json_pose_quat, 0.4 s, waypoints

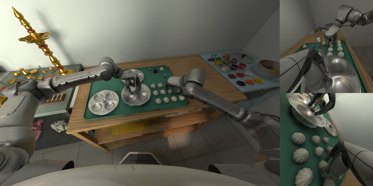R 576 -210 29, 19 -17 -97, 67 74 0, 15, tips 15 29 134, 17 72 135, 7 48 70, -11 46 62. L 527 37 69, -33 -23 -91, -56 83 0, 22, tips 14 -23 134, 16 -76 136, 7 -48 76, -11 -43 70. Camera 131 1 535, 63 1 -77, 2 -100 0
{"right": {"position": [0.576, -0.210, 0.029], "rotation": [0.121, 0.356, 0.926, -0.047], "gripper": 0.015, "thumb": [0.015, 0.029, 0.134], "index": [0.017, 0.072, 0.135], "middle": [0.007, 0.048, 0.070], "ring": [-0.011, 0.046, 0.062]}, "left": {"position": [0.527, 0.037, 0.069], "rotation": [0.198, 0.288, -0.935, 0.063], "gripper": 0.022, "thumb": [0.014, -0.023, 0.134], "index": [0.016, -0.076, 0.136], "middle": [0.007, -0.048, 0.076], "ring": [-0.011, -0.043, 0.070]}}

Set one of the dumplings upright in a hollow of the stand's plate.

{"right": {"position": [0.572, -0.208, 0.041], "rotation": [0.121, 0.359, 0.924, -0.047], "gripper": 0.000, "thumb": [0.014, 0.035, 0.132], "index": [0.017, 0.066, 0.134], "ring": [-0.011, 0.045, 0.062]}, "left": {"position": [0.533, 0.041, 0.079], "rotation": [0.197, 0.285, -0.936, 0.059], "gripper": 0.025, "thumb": [0.014, -0.020, 0.134], "index": [0.016, -0.077, 0.136], "middle": [0.007, -0.048, 0.080], "ring": [-0.011, -0.043, 0.071]}}
